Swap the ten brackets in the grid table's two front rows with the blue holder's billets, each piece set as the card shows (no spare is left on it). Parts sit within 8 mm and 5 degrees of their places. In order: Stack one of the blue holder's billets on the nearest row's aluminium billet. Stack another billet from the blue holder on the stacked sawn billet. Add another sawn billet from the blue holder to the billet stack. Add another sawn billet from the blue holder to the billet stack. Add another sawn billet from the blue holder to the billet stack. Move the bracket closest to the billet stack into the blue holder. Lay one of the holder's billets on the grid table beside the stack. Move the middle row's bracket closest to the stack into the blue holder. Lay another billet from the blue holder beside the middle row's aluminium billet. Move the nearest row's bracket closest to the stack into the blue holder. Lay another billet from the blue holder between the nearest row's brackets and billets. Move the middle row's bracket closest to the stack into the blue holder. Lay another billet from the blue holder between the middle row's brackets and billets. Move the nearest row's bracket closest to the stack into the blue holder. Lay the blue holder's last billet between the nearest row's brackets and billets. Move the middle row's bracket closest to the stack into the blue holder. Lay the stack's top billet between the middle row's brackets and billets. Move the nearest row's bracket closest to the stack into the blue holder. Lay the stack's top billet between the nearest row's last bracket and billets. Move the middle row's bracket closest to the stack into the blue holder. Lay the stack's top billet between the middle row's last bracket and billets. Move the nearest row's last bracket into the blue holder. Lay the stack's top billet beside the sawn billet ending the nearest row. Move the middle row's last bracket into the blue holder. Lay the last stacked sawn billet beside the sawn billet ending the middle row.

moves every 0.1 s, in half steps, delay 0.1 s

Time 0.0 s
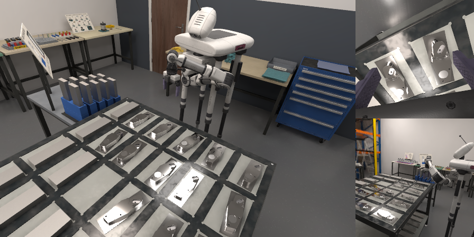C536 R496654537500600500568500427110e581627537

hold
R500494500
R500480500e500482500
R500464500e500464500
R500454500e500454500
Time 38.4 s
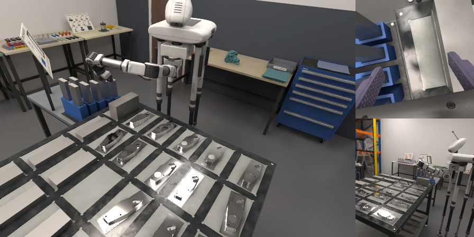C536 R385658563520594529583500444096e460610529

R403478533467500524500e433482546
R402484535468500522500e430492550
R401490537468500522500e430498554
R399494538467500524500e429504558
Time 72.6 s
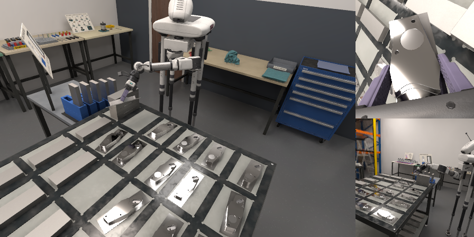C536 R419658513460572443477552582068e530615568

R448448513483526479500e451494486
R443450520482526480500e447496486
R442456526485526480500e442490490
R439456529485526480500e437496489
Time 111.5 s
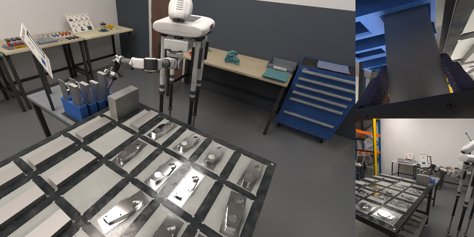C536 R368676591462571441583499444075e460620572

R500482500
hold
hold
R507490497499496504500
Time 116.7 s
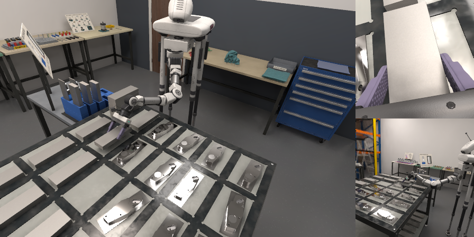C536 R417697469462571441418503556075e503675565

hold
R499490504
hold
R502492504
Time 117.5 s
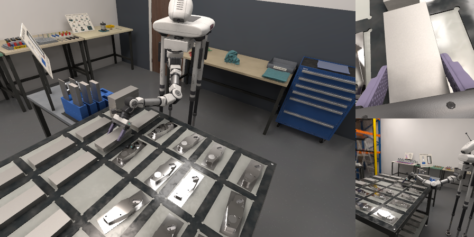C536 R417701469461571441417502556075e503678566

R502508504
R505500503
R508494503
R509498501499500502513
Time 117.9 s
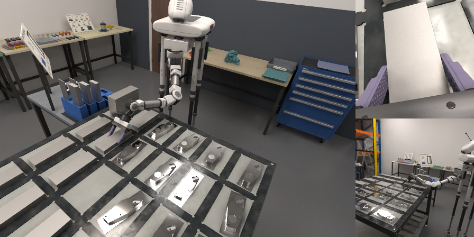C536 R417704469461571441417502556075e504679566

hold
R504500501
hold
hold
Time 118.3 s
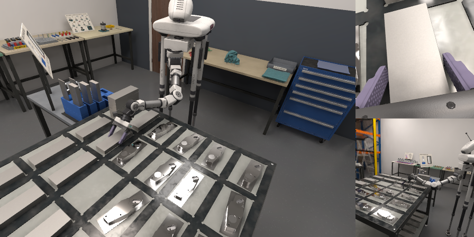C536 R418704469461570440417501556088e504679566

hold
hold
hold
R500490500
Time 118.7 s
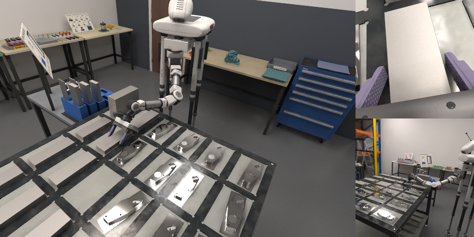C536 R418704469461570440417501556088e504680566

R500478500
R503462502
R508454506
R529460515501502498500
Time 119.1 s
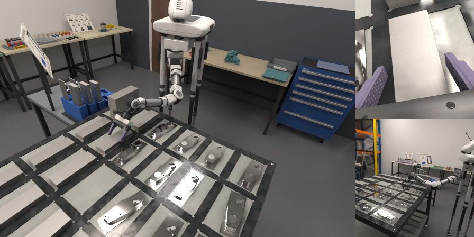C536 R419697470461570440417501556088e506677565

R551470525501504498503
R576476534500504500500
R589482540500506500500e578534528
R595486545
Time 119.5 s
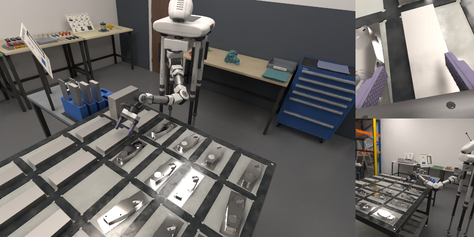C536 R433691477459570442419502559091e520681569

R598490544501506498500
R598492544503506499500
R598494544503506499500
R597494546500506500500
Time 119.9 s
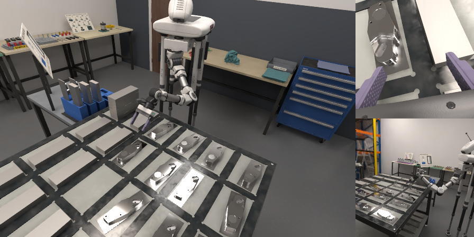C536 R454689487457571444421501562091e536687578

R597494546500506500500
R596494543503506499500
R595494542503506499500
R582496539501506498500
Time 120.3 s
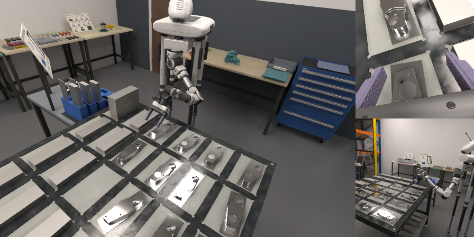C536 R475688497455571446424501565091e549692590

R566498530
R546500521503502499500
R528498512502502501500
R514498505
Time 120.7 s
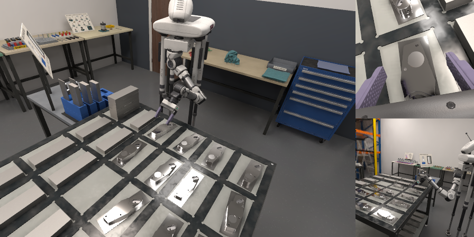C536 R485687502453571447426501567091e554694597

hold
hold
R500518500
R501540498
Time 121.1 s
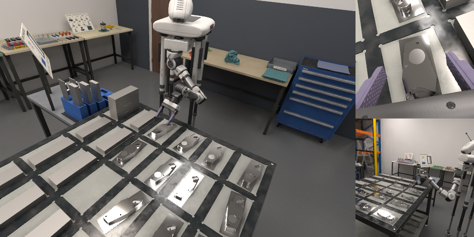C536 R486689502453571447426501567091e554695598

R501560498
R500570500
R500562500
R500544500
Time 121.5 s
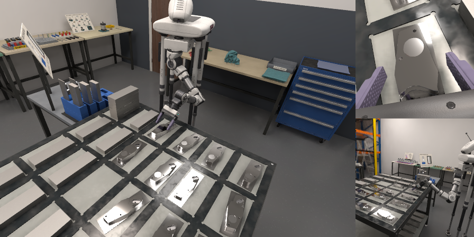C536 R486702502453571448426501567091e552702603

R500524500
R500508500
R500500500501500498500
R500500500501500498460
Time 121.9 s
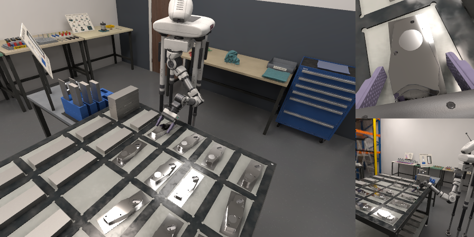C536 R486705502454571448426501567091e551703604

R500500500500500500460
R500500500500500500460
hold
R500500500500500500460
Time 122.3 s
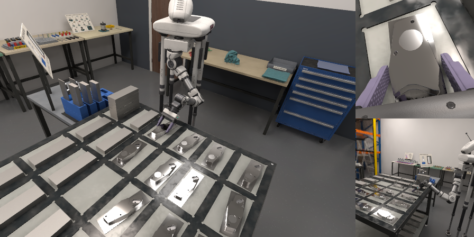C536 R486705502454572448426501567068e551703604

R500500500500500500490
R500496500500500500490
R500484500500500500490
R500468500
R500450500
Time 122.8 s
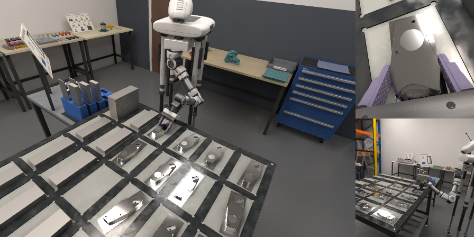C536 R486704502454572448426501567068e552702603

R501442503
R502460504
R502484501
hold
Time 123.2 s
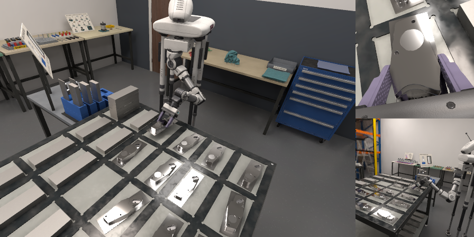C536 R486695502454572448426501567068e554698600

hold
hold
hold
R494488506497502501500
R485480512495504497500
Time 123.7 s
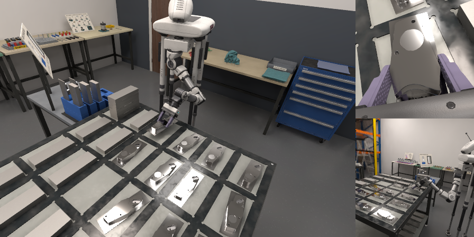C536 R486695502454572448426501567068e554698600

R470466519493510493500
R457452529492514490500
R444438537489518488500
R432430543487522484500
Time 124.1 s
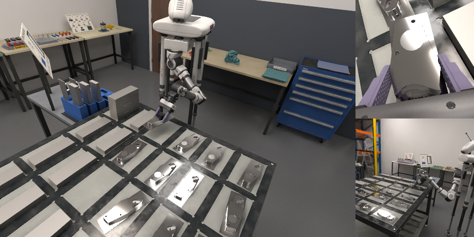C536 R477686508454572448433511574068e554692595

R428426546485522483500e488452451
R425426546485522483500
R425428546485524483500
R424428548483524482500
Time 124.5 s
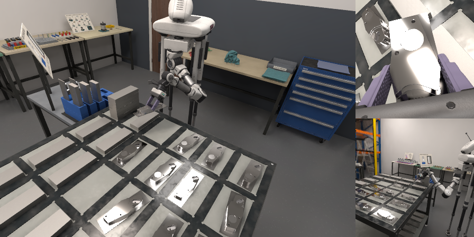C536 R460670517455573449450527582068e551680583

R424430548483524482500
R423432550485524483500
R422434551485524483500
R422438551483524482500
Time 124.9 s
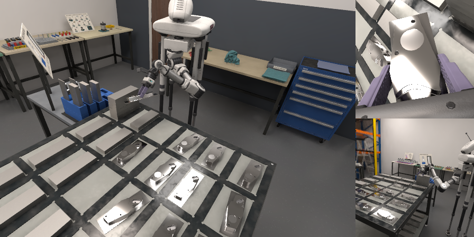C536 R443656528457574448470542586068e542663571

R419442552483524482500e434432455
R415448554483526482500e428434461
R413452554483526482500
R411456556482526480500
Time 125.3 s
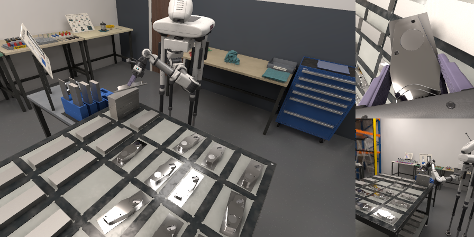C536 R424645539458574448493555583068e527648563

R413460557483528479500
R411464556483528479500
R410466558482526480500e405440494
R412470559482526480500
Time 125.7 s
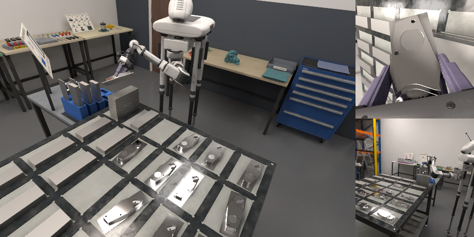C536 R405638551459574447519564574068e507633560

R413472557483528479500
R414474556483528479500
R414476556482528480500
R417482555482528480500e411462524
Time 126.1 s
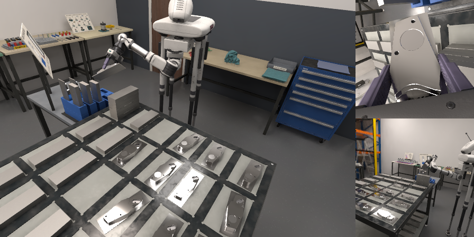C536 R385633563460574446544567560068e487620563

R419486552482528480500e413470528
R422488551482528480500
R426492549482526480500
R428498546482526480500
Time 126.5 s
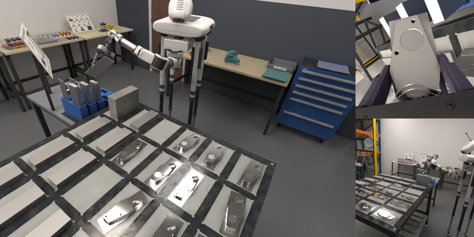C536 R368631573461574445565564540068e469614570

R432506543483528479500
R437512540483528479500
R443518534482528480500
R450524531482528480500e452506528
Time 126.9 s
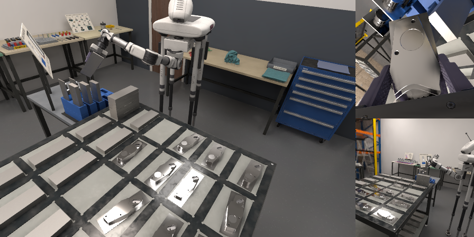C536 R354634582462573444581556517068e456611578

R458532527483526479500
R460538524483526479500
R465540520482528480500
R469544520482528480500
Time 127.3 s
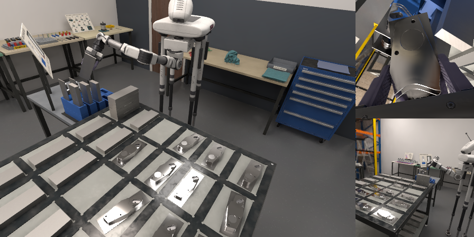C536 R344642587462572442590542493068e447613583

R474546517483528479500
R476548515483526479500
R477548513483526479500
R477550513483528479500
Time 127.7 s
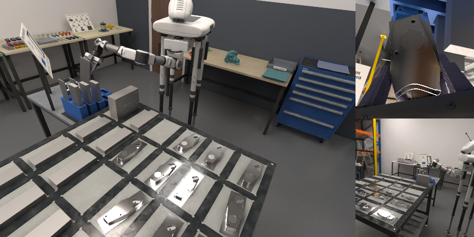C536 R338653590462571441592524470068e442616586

R479550513482528480500
R481548511483526482500
R483542510485522483500
R487536508488518485500
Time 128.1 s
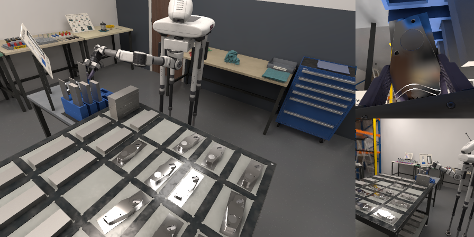C536 R334664592462570440587506451068e438619589

R491524506492514490500
R496512502493508496500
R499502502
hold
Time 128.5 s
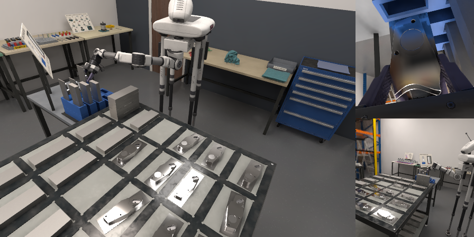C536 R332669592461570440583499445068e436621590

R501494503500500500500
hold
hold
hold
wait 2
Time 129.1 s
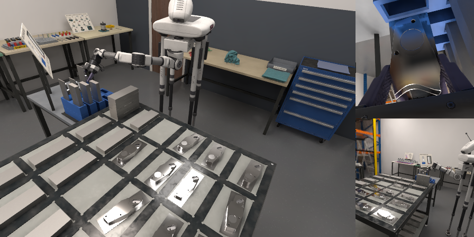C536 R332668593461570440583499445068e436621590

R502494501
hold
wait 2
R503508499
R503520499
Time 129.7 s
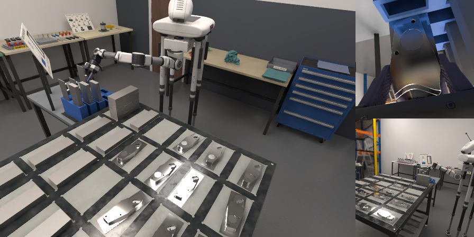C536 R332668593461570440583499445068e436621590

R501526498
R498526499
R497524498e498520496
R498522496
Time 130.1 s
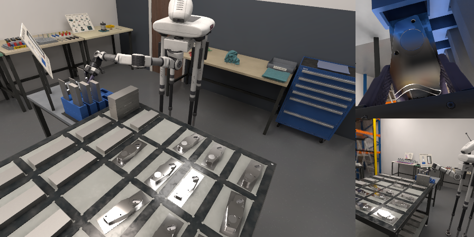C536 R332675592461570440583499445068e435625589

R499528497
R502538501
R503542502
R504544505
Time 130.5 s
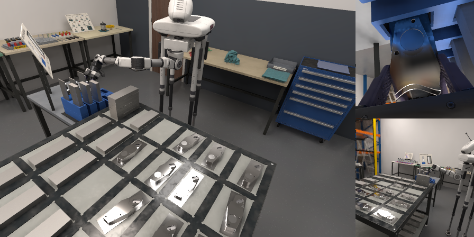C536 R332682591461570440584499445068e435629589

R504536505
R502524504
R502512501
hold
